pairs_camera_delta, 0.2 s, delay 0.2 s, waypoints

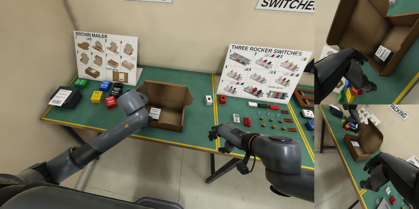R 233 150 558, -5 57 82, -39 -77 51, 33, tips 17 22 124, 26 71 124, 6 71 125, -15 72 121. L -91 27 707, -31 51 80, -42 69 -59, 77, tips 17 0 124, 28 -93 125, 6 -94 125, -13 -41 66. Base. Head 10 52. Camera 1513, 0 -62 -79

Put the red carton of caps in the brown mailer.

R: position x=+0 y=+0 z=+0 grip=+1 thumb thumb_x=+0 thumb_y=+1 thumb_z=+0 index index_x=+0 index_y=+1 index_z=+1 middle middle_x=+0 middle_y=+0 middle_z=+0 ring ring_x=+0 ring_y=+0 ring_z=+0 | L: position x=-47 y=-11 z=+4 rotation rx=-2.6 ry=+7.6 rz=+4.8 grip=-1 thumb thumb_x=-1 thumb_y=+0 thumb_z=+0 index index_x=+0 index_y=+0 index_z=+0 middle middle_x=+0 middle_y=+0 middle_z=+0 ring ring_x=+0 ring_y=+0 ring_z=+1 | base forward=+0 left=+0 turn_left=+0.0
